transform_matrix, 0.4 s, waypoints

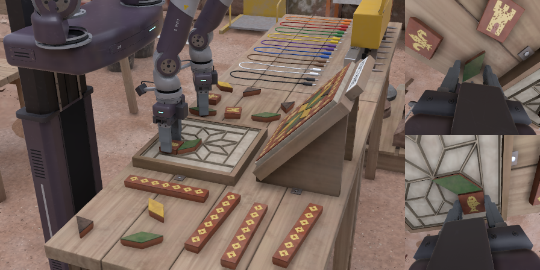R 260 -63 47, -1 0 -100, 1 -100 0, 48. L 230 216 26, 0 1 -100, 49 -87 -1, 50. Base. Camera 847 -1184 711, -36 81 -45, 92 39 -3
right matrix: 1.000 0.009 -0.006 0.260 0.009 -1.000 0.002 -0.063 -0.006 -0.002 -1.000 0.047; gripper: 0.048
left matrix: 0.873 0.487 -0.003 0.230 0.487 -0.873 0.008 0.216 0.001 -0.009 -1.000 0.026; gripper: 0.050
base: 0.000 0.000 0.000

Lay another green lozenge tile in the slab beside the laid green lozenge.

right matrix: 1.000 0.009 -0.008 0.260 0.009 -1.000 0.001 -0.064 -0.008 -0.002 -1.000 0.047; gripper: 0.063
left matrix: 0.869 0.495 -0.003 0.230 0.495 -0.869 0.004 0.216 -0.001 -0.005 -1.000 0.026; gripper: 0.023
